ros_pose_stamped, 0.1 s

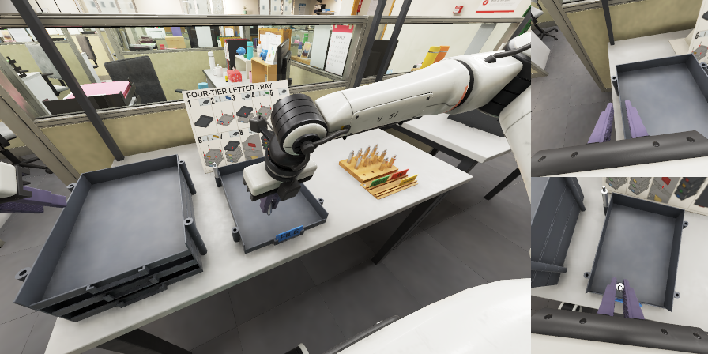R 423 -144 105, 31 3 -95, 10 -99 1, 14. L 541 302 168, 59 2 -81, 3 -100 0, 28. Base. Head -21 41. Camera 149 -30 457, 70 -27 -66, -36 -93 0
right_pose: {position: {x: 0.4226, y: -0.1442, z: 0.1054}, orientation: {x: -0.986, y: -0.051, z: -0.156, w: 0.005}}
right_gripper: {position: 0.0144}
left_pose: {position: {x: 0.5415, y: 0.3025, z: 0.1681}, orientation: {x: -0.951, y: -0.014, z: -0.308, w: 0.004}}
left_gripper: {position: 0.0276}
base: {forward: 0.0000, left: 0.0000, turn_left: 0.000}
head: {pan: -0.368, tilt: 0.716}

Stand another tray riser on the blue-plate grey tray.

right_pose: {position: {x: 0.4126, y: -0.0869, z: 0.1104}, orientation: {x: -0.986, y: -0.056, z: -0.156, w: 0.010}}
right_gripper: {position: 0.0004}
left_pose: {position: {x: 0.5414, y: 0.3025, z: 0.1680}, orientation: {x: -0.951, y: -0.014, z: -0.308, w: 0.004}}
base: {forward: -0.0002, left: 0.0000, turn_left: 0.000}
head: {pan: -0.370, tilt: 0.717}
